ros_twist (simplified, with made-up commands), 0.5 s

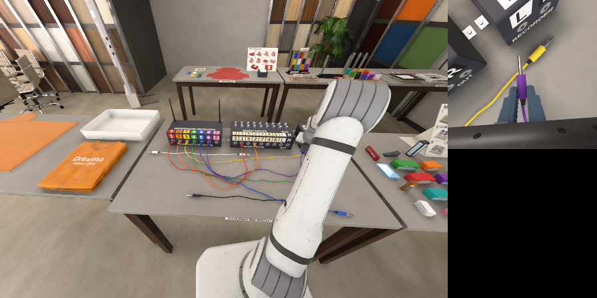R 543 -376 923, 24 -24 -94, -71 -71 0, 12. Base. Camera 6 139 1490, 73 -10 -68, -13 -99 0

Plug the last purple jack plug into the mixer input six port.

twist: {linear: {x: 0.013, y: 0.165, z: 0.015}, angular: {x: 0.01, y: 0.00, z: 0.72}}
gripper: {position: 0.000}
cmd_vel: {linear: {x: 0.000, y: 0.000}, angular: {z: 0.000}}
